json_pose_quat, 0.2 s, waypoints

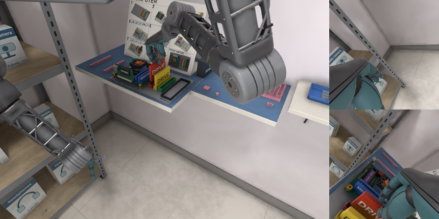R 376 -122 990, 13 -4 -99, 41 91 1, 4, tips 14 37 124, 23 56 125, 4 55 124, -10 43 55. L 75 111 632, -1 0 -100, -88 -48 1, 96, tips 15 12 123, 21 -106 124, 4 -106 125, -13 -107 122. Camera -371 -267 1364, 76 11 -64, 15 -99 0
{"right": {"position": [0.376, -0.122, 0.990], "rotation": [0.071, 0.208, 0.976, -0.008], "gripper": 0.004, "thumb": [0.014, 0.037, 0.124], "index": [0.023, 0.056, 0.125], "middle": [0.004, 0.055, 0.124], "ring": [-0.010, 0.043, 0.055]}, "left": {"position": [0.075, 0.111, 0.632], "rotation": [0.001, 0.860, -0.510, -0.004], "gripper": 0.096, "thumb": [0.015, 0.012, 0.123], "index": [0.021, -0.106, 0.124], "middle": [0.004, -0.106, 0.125], "ring": [-0.013, -0.107, 0.122]}}

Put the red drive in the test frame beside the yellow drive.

{"right": {"position": [0.376, -0.122, 0.983], "rotation": [0.071, 0.208, 0.975, -0.007], "gripper": 0.000, "thumb": [0.017, 0.064, 0.112], "index": [0.021, 0.044, 0.120], "middle": [0.005, 0.041, 0.117]}}
